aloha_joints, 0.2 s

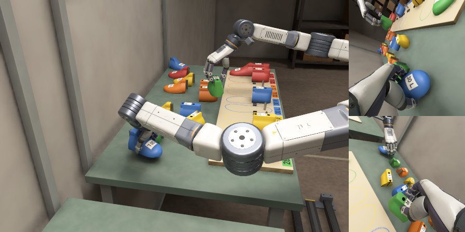R joints 89 13 -74 61 87 -67 -11, 684 22 150, 1 0 -100, 56 83 1, 20, tips 17 31 124, 20 67 125, 4 66 125, -12 63 121, -27 64 109. L joints 69 49 -53 49 102 -75 -94, 683 432 32, 34 7 -94, -20 98 0, 68, tips 17 -7 125, 21 -91 126, 4 -90 126, -13 -85 122, -27 -87 109. Torso joints 638. Base. Camera 2 1006 585, 61 -65 -45, -74 -68 -2
[1.203, 0.856, -0.933, 0.849, 1.788, -1.306, -1.644, 0.71, 0.017, -0.007, 0.125, 0.021, -0.091, 0.126, 0.004, -0.090, 0.126, -0.013, -0.085, 0.122, -0.027, -0.087, 0.109, 1.558, 0.232, -1.285, 1.056, 1.525, -1.166, -0.183, 0.21, 0.017, 0.031, 0.124, 0.020, 0.067, 0.125, 0.004, 0.066, 0.125, -0.012, 0.063, 0.121, -0.027, 0.064, 0.109, 0.638, 0.000, 0.000, 0.000]

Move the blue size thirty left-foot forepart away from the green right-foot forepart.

[1.200, 0.865, -0.914, 0.860, 1.840, -1.467, -1.825, 0.56, 0.017, -0.050, 0.115, 0.020, -0.065, 0.124, 0.005, -0.076, 0.124, -0.012, -0.079, 0.121, -0.027, -0.087, 0.109, 1.535, 0.266, -1.249, 1.208, 1.612, -1.221, -0.306, 0.06, 0.017, 0.066, 0.107, 0.020, 0.044, 0.117, 0.004, 0.056, 0.121, -0.013, 0.059, 0.120, -0.027, 0.064, 0.109, 0.634, 0.000, 0.000, 0.000]
